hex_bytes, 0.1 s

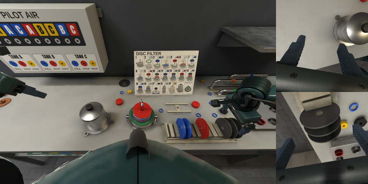R 424 415 221, 35 94 1, 0 -1 100, 108. L -398 289 270, 17 91 38, 91 0 -42, 61. Base. Head 0 47. Camera 560, 0 73 68, 100 0 0

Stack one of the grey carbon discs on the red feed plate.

82980186380080080003F800800800800800800731800800800800800
